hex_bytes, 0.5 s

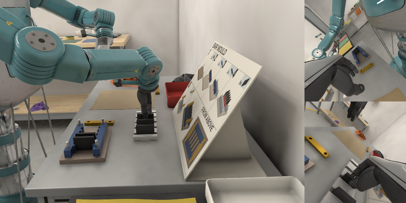R -33 338 813, 0 100 0, 1 0 100, 3, tips 15 38 124, 22 55 125, 4 56 125. L -190 233 955, 0 100 -1, -11 1 99, 36, tips 15 -21 124, 21 -72 125, 4 -73 125. Base. Camera 383, -1 34 94, 100 3 0

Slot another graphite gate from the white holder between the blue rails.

8117FD694800800800FFF8008008008008008008008008008008008008008008009FB800800800800800800800800800800800800
